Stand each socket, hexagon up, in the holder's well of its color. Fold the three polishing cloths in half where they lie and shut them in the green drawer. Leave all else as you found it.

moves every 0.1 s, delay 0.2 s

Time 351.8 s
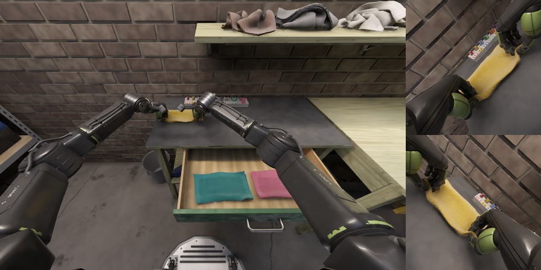C545 R492615393496599514473485595002t518543621i522559625m504560624r487557622l472558609e555575308 L448616393504599513473514405002t516456620i520439625m504439624r487442622l473440609e406575295 E500545

Lr500501499l500501500
Rt500519491i498485495m501492497r500498500l500499500 Lt502483493i500515495
Rt500520491m501491497l500498500 Lr500501500
Ri499484494r500498500 Lt502483492m501507498l500501500
Lt502482491i500516494m501508497r500502500
Rt501521490i499484494m500491496r500498500 Ll500501500
Rt500521490l500499500
R504501499 L501499499
R504495498i499483494 L500493498
R504490496 L500488497
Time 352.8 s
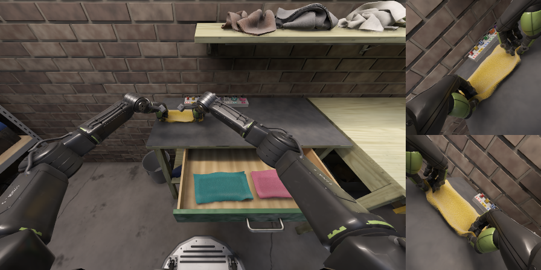C545 R492614393496599514473485595002t518543622i521559625m504559625r487554622l472555609e555575308 L448615393504599514473514405002t517455621i521439625m504439625r487444622l472442609e406574295 E500545

R504486495m501491496 L500484496l500501500
R502484494t501522489i499483493r500499499 L501483494
R501484492m501491496l500499500 L501483493
R502484492499500500500r500499500 L502484493
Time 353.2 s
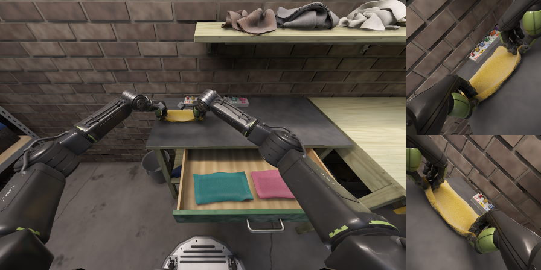C545 R493611391496599513473486595001t518542622i521559626m504558625r487553622l472555609e557574308 L448612391504599513473514405002t517455621i521439625m504439625r487444622l472442609e404573293 E500545

R503485493 L503485492
R503485492 L503485492
R503485491 L502484492
R503484491 L503483491
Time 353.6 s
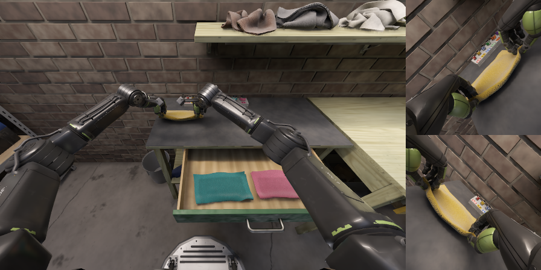C545 R493605389496599513473487595001t517542622i520559626m504558625r487552622l472554609e559572308 L448605389504599513473514405002t517455621i521439625m504439625r487444622l472443609e402571293 E500545

R503483492 L503483491
R504484491 L504484491
R507486489 L507486489
R510488487 L510487488
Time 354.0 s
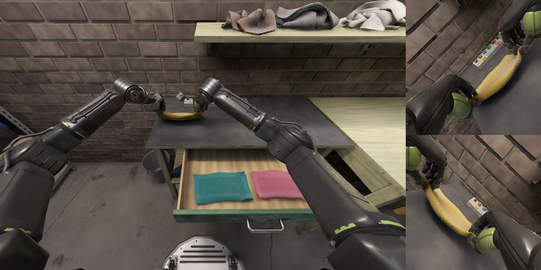C545 R494599385496599513473487595001t517542622i520559626m504558625r487552622l472554609e562571309 L449599385504599513473514405002t517455621i521439625m504439625r487444622l472443609e400569292 E500545

R511487487501500500500 L511487487
R511487487 L511487487
R511487486e516495498 L510487486501500500500
R511487486 L510486486
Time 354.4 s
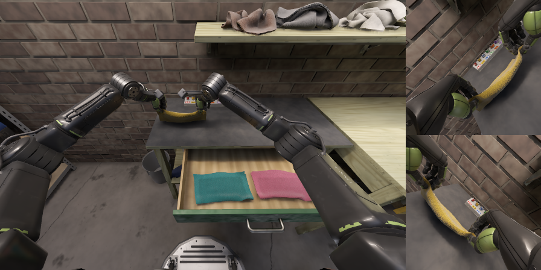C545 R498593381496599513473486595001t517542622i520559626m504558625r487552622l472554609e567570308 L453593381504599513473514405002t517455621i521439625m504439625r487444622l472443609e399567291 E500545

R511486486 L511485486
R513488486501499500500 L514487486e500494501
R517491487 L516491487501500499500e501494502
R519494487 L518494487e503497503
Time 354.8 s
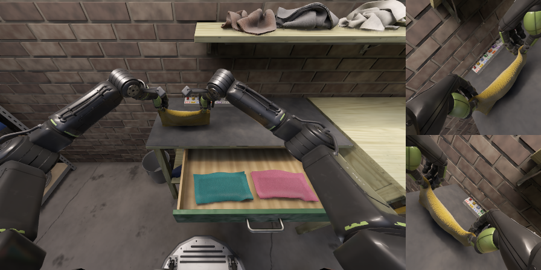C545 R502588375496599514473486595001t517542622i520559626m504558625r487552622l472554609e574568308 L457588375504599514473515405002t517455621i521439625m504439625r487444622l472443609e398565291 E500545

R519495487 L520495487
R520495487500500500500 L521495487500500500500
R520495487 L520495487
R520495486 L520495486
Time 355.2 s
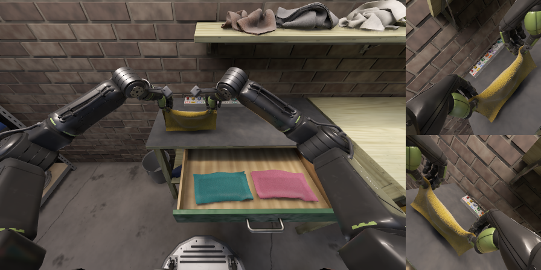C545 R509585370496599515473484595001t517542622i520559626m504558625r487552622l472554609e582569305 L464585370505599515473516405001t517455621i521439625m504439625r487444622l472443609e399564292 E500545

R520495486500500500500 L520495486501500500500
R520495486501500500500 L520495487
R519496486 L520495487
R520497486 L520496486
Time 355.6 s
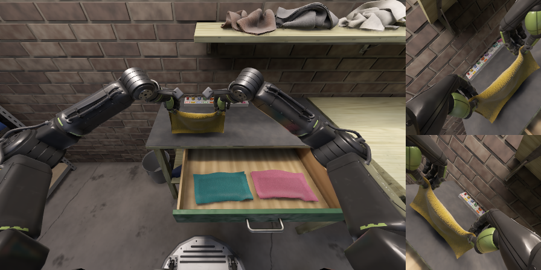C545 R518583365496599515473484595001t517542622i520559626m504558625r487552622l472554609e590570302 L473583365504599516473516405001t517455621i521439625m504439625r487444622l472443609e401564294 E500545

R520498486500500500500 L520498485
R519499486 L519500485501500500500
R518500486 L518500486
R518500486500500500500 L518500486
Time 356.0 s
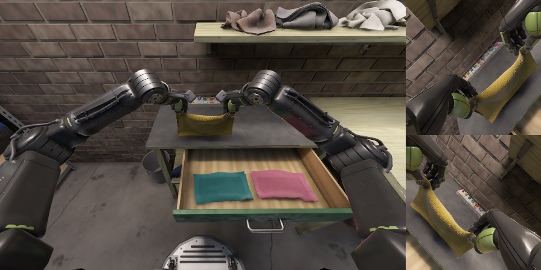C545 R527582359495599517473483595001t517542622i520559626m504558625r487552622l472554609e599570297 L482582359504599516473517405001t517455621i521439625m504439625r487444622l472443609e406563297 E500545

R518500486501500500500 L518499486
R518500486 L518500486501500499500
R517499486 L518500486
R515501486 L515502487e511500505
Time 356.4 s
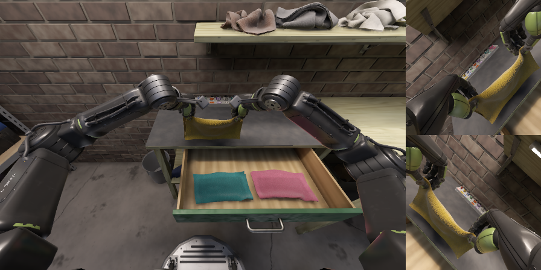C545 R535583353495598517473482595001t517542622i520559626m504558625r487552622l472554609e607571291 L490582353504598517473518405001t517455621i521439625m504439625r487444622l472443609e410564300 E500545

R513505487500500500500 L513504488e508499504
R511508488501500500500 L511508488
R510511488e514501483 L510511487501500500500
R508512488 L509512487
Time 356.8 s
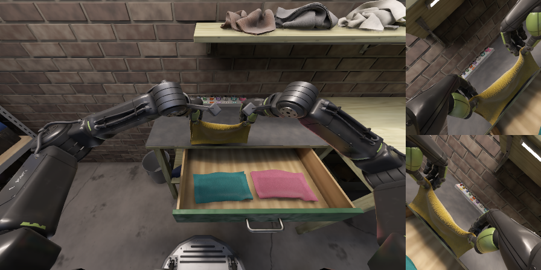C545 R542584347495598518473481594001t517542622i520559626m504558625r487552622l472554609e615572282 L497584348505598518473519405001t517455621i521439625m504439625r487444622l472443609e415565302 E500545

R507512488501500501500 L508512488501500499500
R505512490 L506513491
R504514494 L503514494
R501515497 L500515497
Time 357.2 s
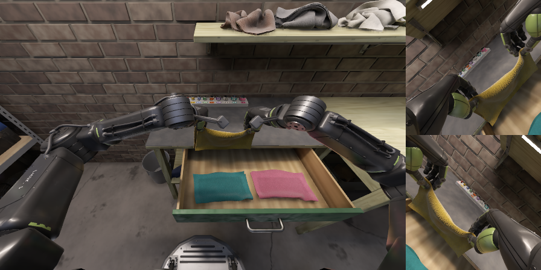C545 R546589343494598519473480594001t517542622i520559626m504558625r487552622l472554609e619572276 L501589343505598519474520406001t517455621i521439625m504439625r487444622l472443609e417567303 E500545

R499515498 L499516498
R499515498 L499515498
R499515498 L499515498
R499514499 L499514498
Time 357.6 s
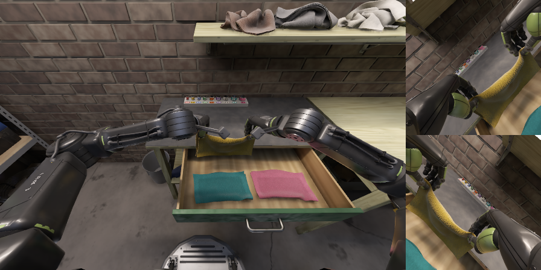C545 R547596342494598519473480594001t517542622i520559626m504558625r487552622l472554609e621575273 L502596342506598519474520406001t517455621i521439625m504439625r487444622l472443609e417572302 E500545

R499513499 L499514499
R499513499 L499513499
R499514498 L499513499
R500513498 L499514498e498506497
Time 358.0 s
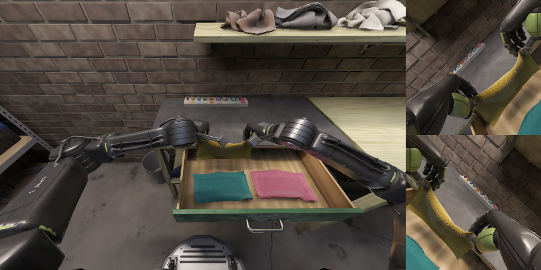C545 R547603342494598519473480594001t517542622i520559626m504558625r487552622l472554609e621577271 L502603342506598519474520406001t517455621i521439625m504439625r487444622l472443609e417576300 E500545

R500513499 L499513498e498503498
R499510499 L499510499e499504498
hold
hold
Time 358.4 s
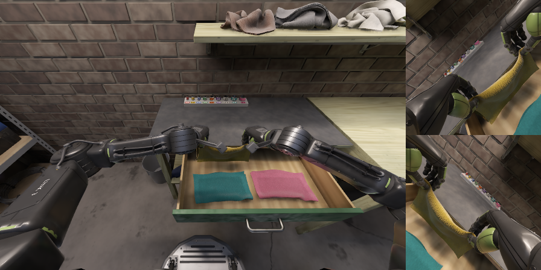C545 R547609341494598519473480594001t517542622i520559626m504558625r487552622l472554609e621580269 L502609341506598519474520406001t517455621i521439625m504439625r487444622l472443609e416578299 E500545

hold
hold
hold
R499498499 L499499499
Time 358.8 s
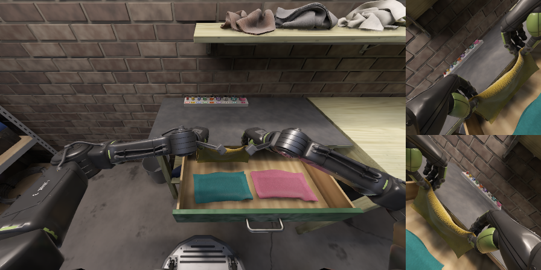C545 R547611341494598519473480594001t517542622i520559626m504558625r487552622l472554609e621580269 L502610341505598519474520406001t517455621i521439625m504439625r487444622l472443609e416579299 E500545

R498498499 L498499499
hold
hold
hold
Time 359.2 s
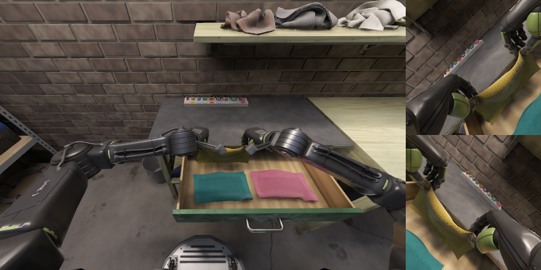C545 R547610341494598519473480594001t517542622i520559626m504558625r487552622l472554609e621580269 L502610341505598519474520406001t517455621i521439625m504439625r487444622l472443609e416579299 E500545

hold
hold
hold
hold
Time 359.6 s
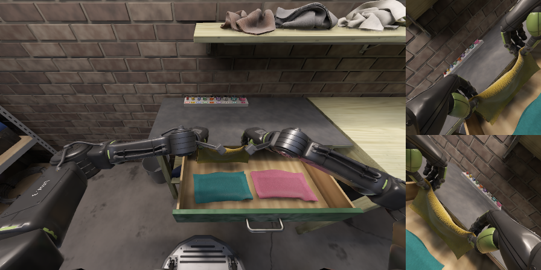C545 R546610341494598519473480594001t517542622i520559626m504558625r487552622l472554609e621580269 L502610341506598519474520406001t517455621i521439625m504439625r487444622l472443609e415579299 E500545

hold
hold
R499502499 L499503499
R498505498 L499506498501500500500
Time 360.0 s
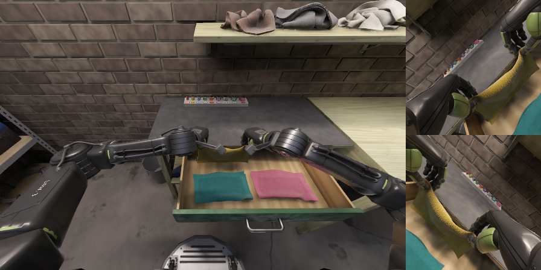C545 R546610341494598519473480594001t517542622i520559626m504558625r487552622l472554609e621580269 L502610341506598519474520406001t517455621i521439625m504439625r487444622l472443609e416579299 E500545

R498507498 L499508498
R498508498501500500500 L499508498
R498508497 L499508497500501500500
R498507496 L499507496
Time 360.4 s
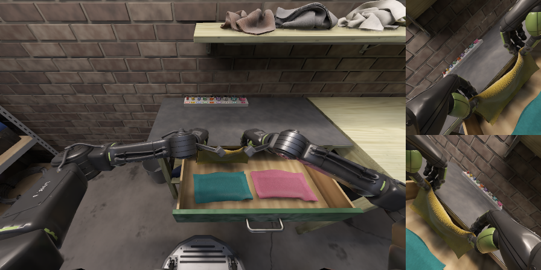C545 R546613341494598519473480594001t517542622i520559626m504558625r487552622l472554609e621581269 L502613341505598520474521406001t517455621i521439625m504439625r487444622l472443609e415581298 E500545

R499506494499500499500 L499507495500500500500
R499506493 L499507493
R499506492 L500506492499500500500
R499505491499500500500 L499506492
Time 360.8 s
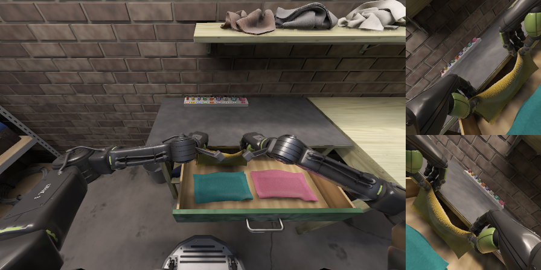C545 R546616340495598519473480594001t517542622i520559626m504558625r487552622l472554609e621583267 L502617340505598520473521406001t517455621i521439625m504439625r487444622l472443609e415583297 E500545

R500503490498500500500 L499505490498500501500
R500502489498500499500 L499503489
R499502488 L500502488498500500500
R499503487498500499500 L500502487498500500500
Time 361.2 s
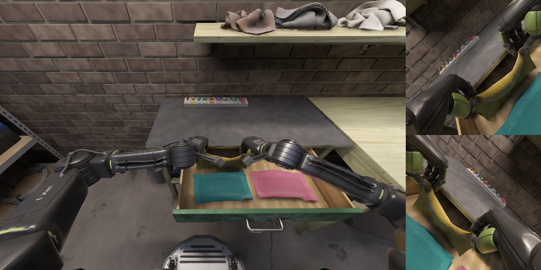C545 R546619336495598518473482594001t517542622i520559626m504558625r487552622l472554609e622583266 L501620336505598518473519406001t517455621i521439625m504439625r487444622l472443609e415585296 E500545

R499502487 L499502487498500501500e500500500
R499502487498500500500 L499503487498500501500e500499501
R499504488497500499500 L499503487498500501500
R499505488497500499500 L499505487497500501500
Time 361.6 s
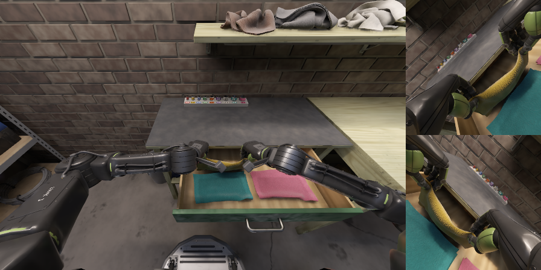C545 R546621331496599515473484595001t517542622i520559626m504558625r487552622l472554609e623583264 L502621331504599515473516405002t517455621i521439625m504439625r487444622l472443609e415586296 E500545

R499506488497500499500t501523489e502497498 L500506488497500500500
R499507488497500499500 L499507488497500501500
R499506488497500499500i500483493 L499507488497500501500
R499507488497500499500 L500507488497500501500
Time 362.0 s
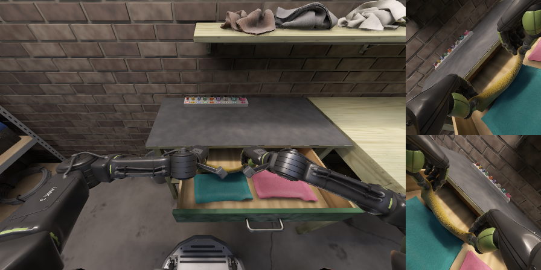C545 R546623326497599511473489596001t517542622i520559626m504558625r487552622l472554609e623583263 L502624326503599511473512405002t517455621i521439625m504439625r487444622l472443609e415587295 E500545

R499507489497500499500 L500507489497500501500
R499507489497500499500 L499507489497500501500
R499507489497500499500 L499508489497500501500m500508497
R499508490497500499500 L500508490497500500500
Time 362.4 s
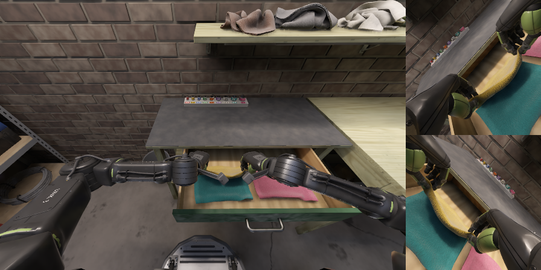C545 R546627321498600506473493596001t518542622i521559626m504558625r487552622l472554609e624583262 L502627321501600507473507404002t517455621i521439625m504439625r487444622l472443609e416589295 E500545

R499508491497500499500 L500508490497500500500
R499508491497499499500 L499508491497500501500t501481491m501508497r500501500
R499507491497499499500 L499508491497500501500i499517494
R499507491498500499500 L499508492498500501500
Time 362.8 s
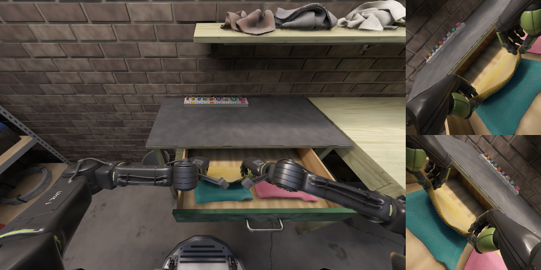C545 R546631317500600502473498596001t518542622i521559626m504558625r487552622l472554609e624584261 L502631317501600502473502404001t517456621i521439625m504440625r487444622l472443609e417591293 E500545

R499507492498500500500 L499507492498500501500
R499507492498500500500 L499507492498500500500m500509497
R499506493498500499500 L499507492498500500500r500501500l500501500
R499506493498500499500 L499506492498500501500t501480490m500509496
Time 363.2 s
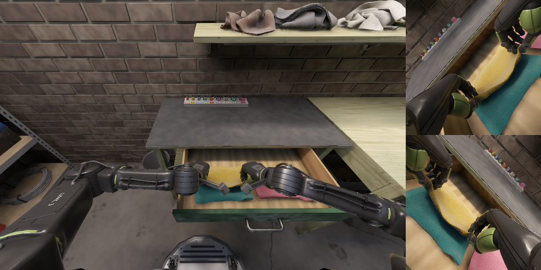C545 R546634313500600498472502596001t518542622i521559626m504558625r487552622l472554609e624585260 L502635313499600499473498404002t517456621i522439626m504440625r487445622l472443609e417593292 E500545

R499506493498500499500 L500505493498500501500
R499506493498500499500 L500506493498500500500i498517493e501500500
R499505493 L499506493498500500500
R499505493499500500500 L499505494
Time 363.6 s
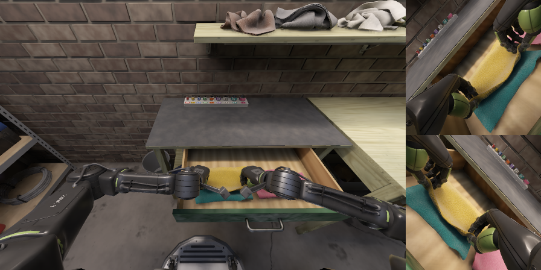C545 R546638310502600495472506596001t518542622i521559626m504558625r487552622l472554609e623586259 L502639309498600495473495404001t517456621i522439626m504441625r487446622l472444609e418595291 E500545

R499505493498500500500 L499505494498500501500
R499504494 L499505494
R499502496499500499500 L499503496
hold
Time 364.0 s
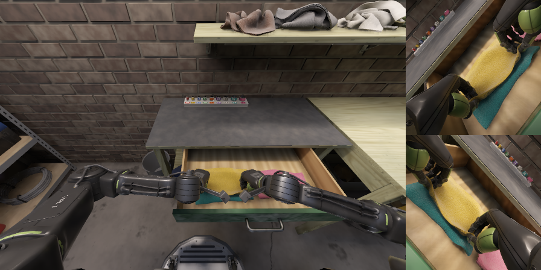C545 R546641307502600493472508596001t518542622i521559626m504557625r487552622l472554609e623587258 L502641307497600493473492404001t517456621i520439625m504441625r487446622l472444609e418596291 E500545

hold
R500499500
hold
hold
hold
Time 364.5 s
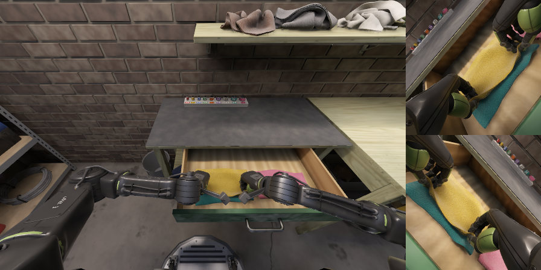C545 R546641306503600492472509596001t518542622i521558626m504557625r487552622l472554609e623587258 L502642306497600492473492404001t517456621i520439625m504441625r487446622l472444609e418597291 E500545

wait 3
R499499499 L499499499i500517494
R500498498t500514494i499490496m500497498r500505500l500505501 L499498498t501488495i500511496m501503498r500496500l500496501
R500498497t498495500i499504499m500508500r500514501l499514501 L499498497t499507501i500498499m501493499r500488501l498488501
R500498497t497479502i500514500m500515500r500518501l500518501 L499498497t498522503i500488500m500488500r501486500l499483500
R500498497t497476502i500516500m500516500r501513499l501516500 L499498497t498526503i500487500m500487500r500484500l500488500
R500498497t498480501r501508499l500511499 L498498497m500490501r500489499l501491499
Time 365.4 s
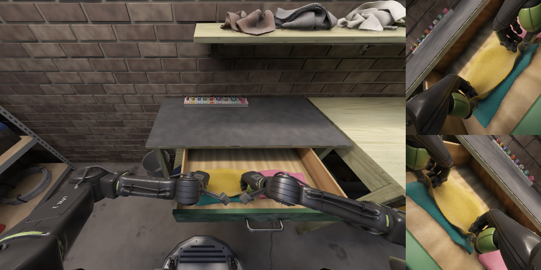C545 R546641306503600492472509596006t517540622i521561625m504562625r487561622l471562610e623587258 L501642306497600492473492404006t516459622i521438625m504437625r487439622l471437610e418597291 E500545

R500498497t500492500i500505500m500504500r500506499l501506499 L498498497t500508500l501494499
R500498497 L499498497m500499500
R500498497t500501500i500499500 L499498497
R500498497
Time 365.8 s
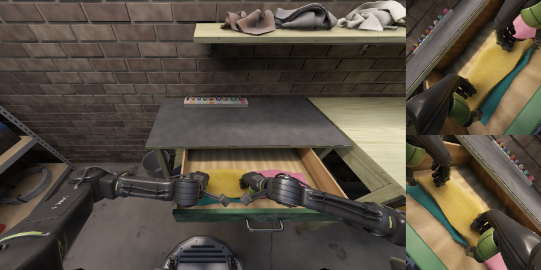C545 R546640305503600492472509596042t515518624i521575625m504575625r488574621l472577609e624586257 L501641304497600492473492404041t515481624i521425625m504425626r487425621l472424609e418597290 E500545

R500497498r500501500 L499498498
R499497498 L499497498
R499495499 L499495499
R499494499 L499493500
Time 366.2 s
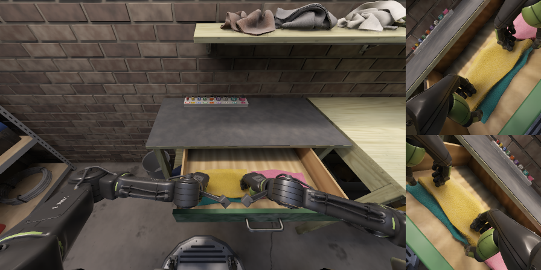C545 R547640304503600492472509596040t515519624i521574625m504575625r487575621l473577609e624586257 L501641304497600492473492404041t515481624i521425625m504426625r487425621l472423609e418597290 E500545

R500491500 L499491500
R499488500 L499489499
R499484501 L500485501
R498482503 L501482503
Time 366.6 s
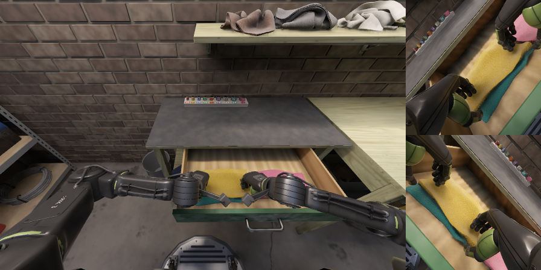C545 R547637304503600492472509596040t515519624i521574625m504575625r487575621l473577609e625585257 L501638304497600492473492404041t515481624i521425625m504426625r487425621l472423609e418596291 E500545

R498480506 L501480505
R497479508 L501480507
R496481509 L502481509e504488509
R496484510 L503483511e504488509
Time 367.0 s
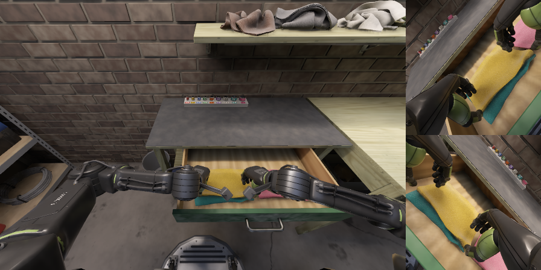C545 R546629306503600492472509596040t515519624i521574625m504575625r487575621l473577609e624583259 L501630305497600492473492404041t515481624i521425625m504426625r487425621l472423609e419593293 E500545

R497490506 L501490507
hold
L499499499
hold
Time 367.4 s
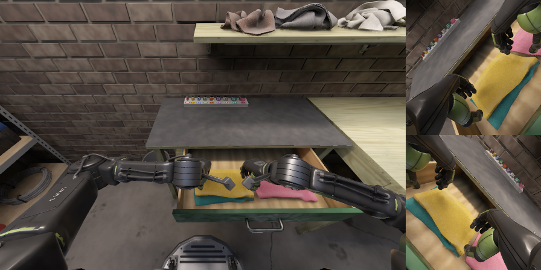C545 R545624309503600492472509596040t515519624i521574625m504575625r487575621l473577609e623583264 L502625309497600492473491404041t515481624i521425625m504426625r487425621l472423609e421589296 E500545

hold
hold
R500499500
R500500500 L500500499
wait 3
Re502492503
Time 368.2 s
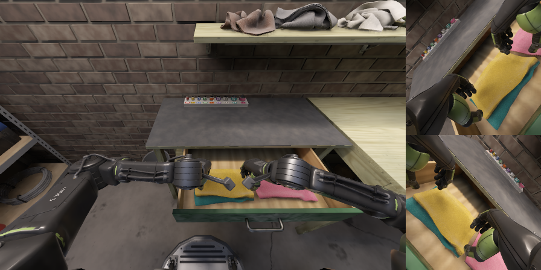C545 R545624309503600492472509596040t515519624i521574625m504575625r487575621l473577609e623583264 L503625309497600492473492404041t515481624i521425625m504426625r487425621l472423609e421589296 E500545

Re505483506
Re506479507
Re504480507
Re503480507
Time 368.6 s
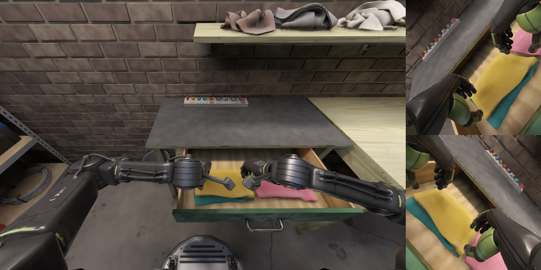C545 R545624309503600492472509596040t515519624i521574625m504575625r487575621l473577609e624579265 L503625309497600492473492404041t515481624i521425625m504426625r487425621l472423609e421589296 E500545

Re502480507
Re502482506
Re502481506
Re500481507
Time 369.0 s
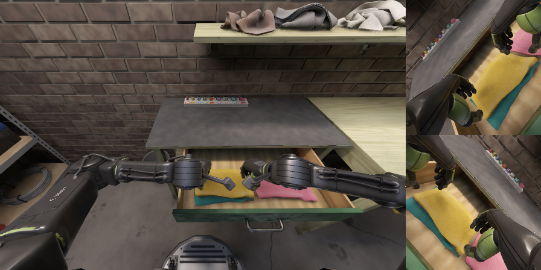C545 R545624309503600492472509596040t515519624i521574625m504575625r487575621l473577609e625571268 L503625309497600492473492404041t515481624i521425625m504426625r487425621l472423609e421589296 E500545

Re499481507
Re499480507
Re498480507
R499499499500501500500e498481507
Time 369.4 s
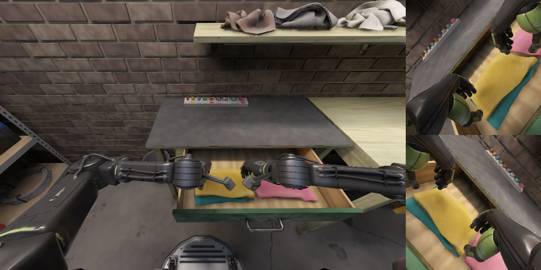C545 R545624309503600492472509596040t515519624i521574625m504575625r487575621l473577609e625562271 L503625309497600492473492404041t515481624i521425625m504426625r487425621l472423609e421589296 E500545

Re497480508
R503498500e500483501 L498496501t500510500i500490500m500489500r500489500l500490500e500501500
R511497502501499501500e508490487 L497490503502500499500t500522500i500478500m500479500r501484501l500479497e497495502
R517498503502498501500 L496486504503500499500t500526500i500471499m500477501r500470500l500475493
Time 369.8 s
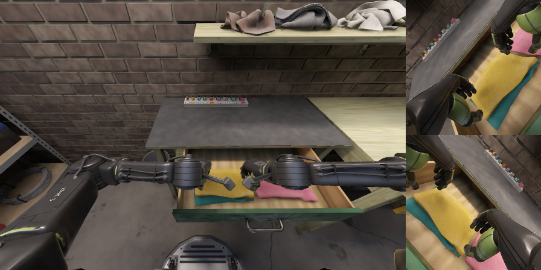C545 R545624309503600492473509596040t515519624i521574625m504575625r487575621l473577609e624554274 L503625309497600492473492404041t515481624i521425625m504426625r487425621l472423609e421589296 E500545

R519497503503498501500 L496483505503500499500t500520499m500478499
R520497504503498501500 L496482506503500499500t500512498
R520497504502498501500 L495481507503500499500m500493499
R521497504502498501500 L493481508503500499500
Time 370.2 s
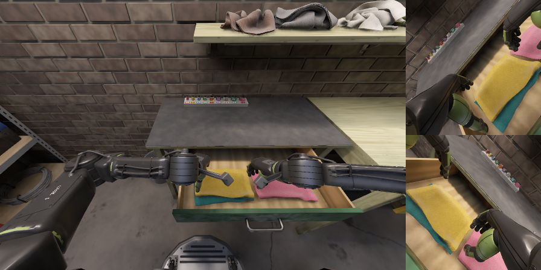C545 R553623311501600495470505595040t515519624i521574625m504575625r487575621l473577609e628551266 L501619311499600496473496404096t515508624i521395624m504398626r487395622l472398604e419587297 E500545

R521497504503498501500 L490482509503500499500
R522497503503498501500 L487483511503500499500
R522496502504498501500 L484486513502500499500
R521496499506499502500 L482488514502500499500
